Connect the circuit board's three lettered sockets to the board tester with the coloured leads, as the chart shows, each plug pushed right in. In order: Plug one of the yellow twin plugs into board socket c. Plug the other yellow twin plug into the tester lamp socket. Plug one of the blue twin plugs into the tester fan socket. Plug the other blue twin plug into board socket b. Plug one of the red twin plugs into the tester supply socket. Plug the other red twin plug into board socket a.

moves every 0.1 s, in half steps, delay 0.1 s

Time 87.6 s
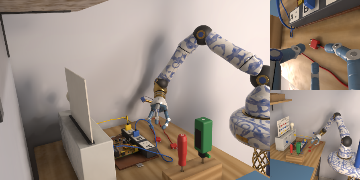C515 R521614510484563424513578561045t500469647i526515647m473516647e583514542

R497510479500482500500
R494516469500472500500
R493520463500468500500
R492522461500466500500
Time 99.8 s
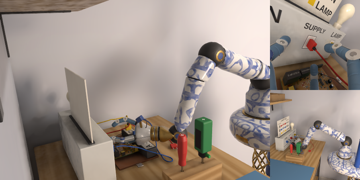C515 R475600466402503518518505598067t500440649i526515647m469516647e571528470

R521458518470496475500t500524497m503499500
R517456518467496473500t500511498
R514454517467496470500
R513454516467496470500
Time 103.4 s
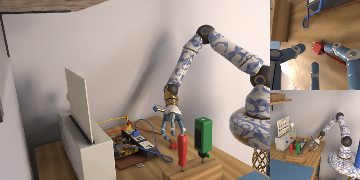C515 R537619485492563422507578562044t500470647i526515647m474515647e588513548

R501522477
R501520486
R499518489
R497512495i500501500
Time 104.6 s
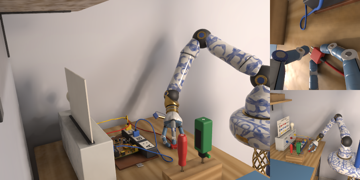C515 R536624480492563422507578562029t500479647i521508646m479508647e584518548

Rt500510495i485495493m516495492
R500498500t500512494i478492489m522492488
R500492500t500510495i477492488m523492488
R500484500t500508495i475491485m526492485
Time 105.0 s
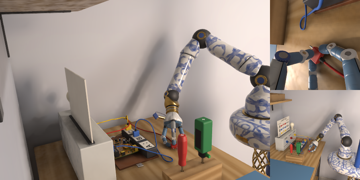C515 R536624480492563422507578562016t500492640i519505644m481503645e584518548

R500476500t500507496i472490483m529492483
R500470500
R500464500i472491484
R498464501i472492484
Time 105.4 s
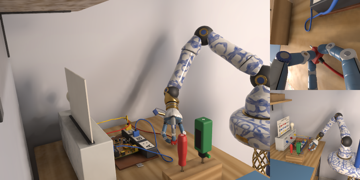C515 R536619480492563423507578562015t500493640i519504644m481503644e586514546

R500466500
R500478500
Rm529492482
hold
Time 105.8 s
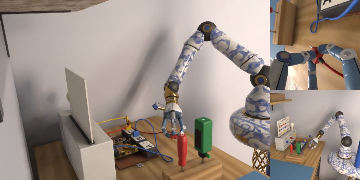C515 R536613480492563423507578562015t500493640i519504644m481503644e589509544

hold
R498484496508498502500i472493484
R495470496519494505500
R493468492530492509500
R491478489534492508500m530492482
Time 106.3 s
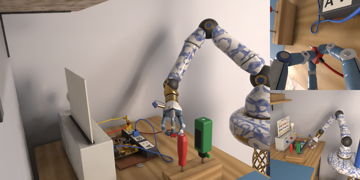C515 R536609479492569428503572569015t500493639i519504644m481503644e591502536

R490486490537492509500t500505497
R488490491539492508500
R488492491539492508500m530493482
R486494492540492510500
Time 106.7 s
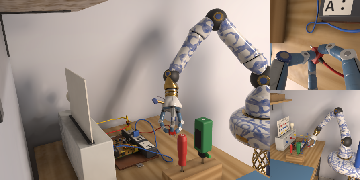C515 R534607478491584446496554584015t500493639i519504644m481503644e593495524

R484494493540492510500
R484494493540492510500
R482494492540492510500i471493484
R479494491538492511500
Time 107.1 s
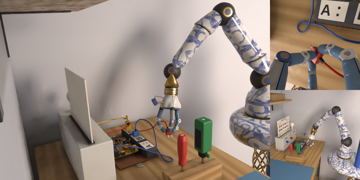C515 R531607478488595470487528595015t500493639i519504644m481503644e596491509

R477494492538492511500
R477492492540492510500
R474490489540492510500
R469492490540492510500i471494484m531493482
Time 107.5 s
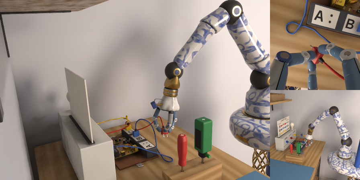C515 R525605477480598499479497598015t500493639i519504644m481503644e597491491

R466492489540492510500e494518435
R464490488541492512500e492522436
R458490486541492512500
R455490484541490512500m531494481
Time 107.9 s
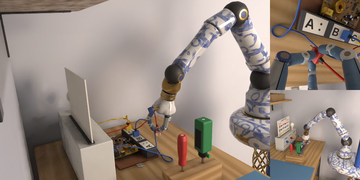C515 R517602475472593524475469592015t500493639i519505644m481503644e595495478

R452496483541490512500t500504498
R451502481538490511500
R462518485532492508500
R474528489524494507500
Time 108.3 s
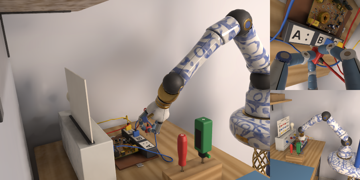C515 R508601472464583543473447580015t500493639i519505644m481503644e593502468

R486522496
Rm532494481
R501502502
hold
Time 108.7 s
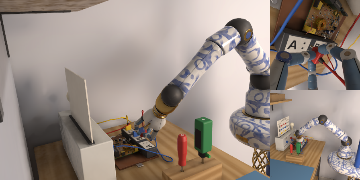C515 R504605471461577551472438573015t500493639i519505644m481503644e591509461

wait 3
R501500502m532494480
hold
hold
Rt500503498
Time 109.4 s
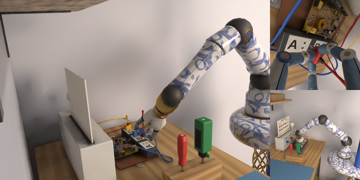C515 R504605471461577551472438573015t500493639i519505644m481503644e591509461

hold
R503502501503500501500m533494480
R505508502504498500500t500503499
R505512502504496498500i471493483
R504514500504496498500
R502514499
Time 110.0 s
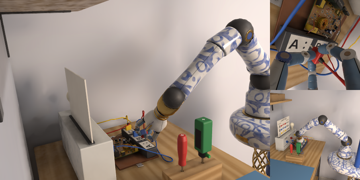C515 R505606471460576552471436571015t500493640i519505644m481503644e591509460

R502514499
R500514500
R500516500
R500514500i470494483m533494479
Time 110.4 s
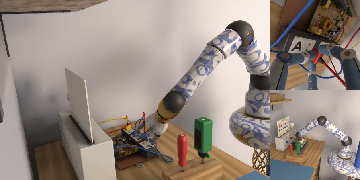C515 R505610471460575552470435570015t500493640i519505644m481503644e590512459

hold
Rm533495480
hold
hold
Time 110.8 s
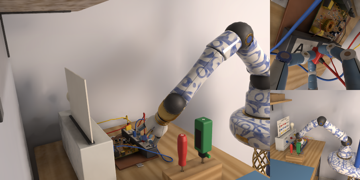C515 R505611471460575552470435570015t500493640i519505644m481503644e590512458

R499508503t500502499
R499512503i470493483
R499518503
R497518504i471493483
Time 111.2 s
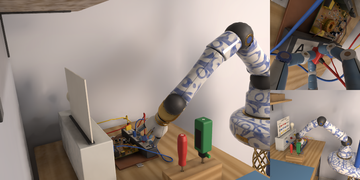C515 R505612471460575552470435570014t500493639i519506644m481504644e589513458

R497520504i471493484
R496522505i471492483m533495480
R496518505
Rt500505497i473489484m528490483
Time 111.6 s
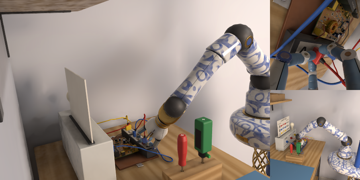C515 R505614471460575552471435570014t500494639i519507644m481504644e589514457

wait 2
Rt500502498i485494493m515495493
Rt500500501i499500500m501500500
Rt500499500i500501500m499501500
Rt500497501i501501500
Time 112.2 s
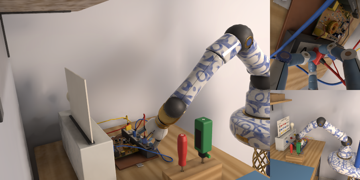C515 R505614471460575552470435570015t500495638i520506644m480505644e589514457

Rt500497501i501501500m499500500
Rt500496501i502502500m498501501
Rt500484505i506506501m493506502
Rt500477507i506508501m491510503
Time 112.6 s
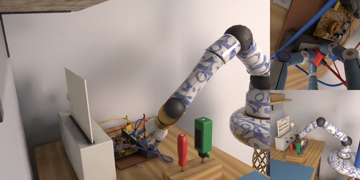C515 R505615471460575552470435570019t500493638i522507645m480506643e589514457

Rt500471509i504506501m492511503
Rt500468510i500503501m499505501
Rt500466510m502500500
R500510496t500463510
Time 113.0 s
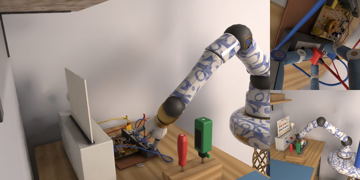C515 R505614473460575552471435571035t500486639i527515646m472516647e588514458

R500508496t500460510m501499500
R502506495t500458509
R502500492t500457508
R503494489t500456506
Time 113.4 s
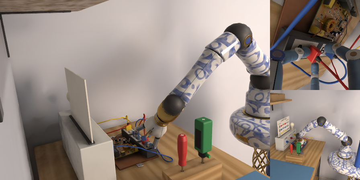C515 R505612473460575552470436570038t500480642i526515646m474515646e589513459

R507482484t500459504
R514468476t500463503
R520458471t500471501
R524458469t500485500
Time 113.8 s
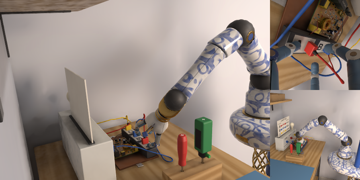C515 R507605469460576552470436571059t500448649i526515646m474515646e593508459

R526456472496498502500t500489496i518510500m483510500
R529454477486494503500t500501498i523513500m478513500
R526460486477490504500t500504499i521512500m479512500
R524474494471486505500t500507501
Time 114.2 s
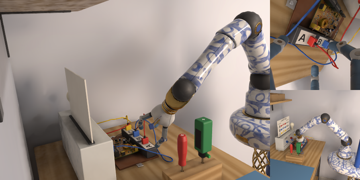C515 R512596463457578545469440574092t500436646i543524647m458524647e601499464

R523488496468484504500
R525496500467482502500t500502500
R524502503467482502500
R523506505467484502500
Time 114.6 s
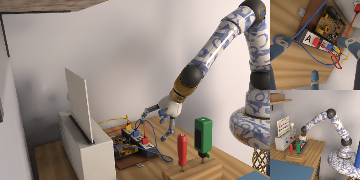C515 R517594462450584521461457581100t500442647i550529647m450529647e607490475

R523508505465488508500
R523506505466492512500
R520498503467500514500
R511486503470510516500
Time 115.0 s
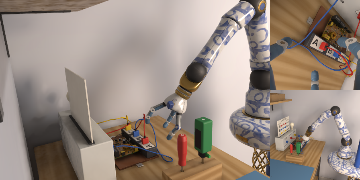C515 R522596462444583496457475587100t500442647i550529647m450529647e613486480

R500470504472522520500
R490452503476532522500
R482438505476538522500
R477430504476542522500
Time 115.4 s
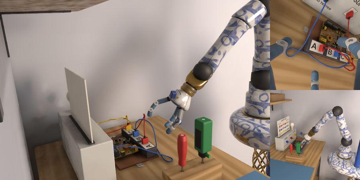C515 R522590463434574491472487595100t500442647i550529647m450529647e621486473

R475428505476542522500
R476426502479540523500
R480434502483532519500
R487448501487522514500
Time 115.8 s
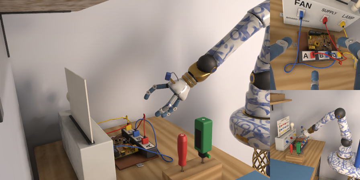C515 R517575464422562500502503600100t500442647i550529647m450529647e632488464

R490466503491514509500
hold
hold
R500500500
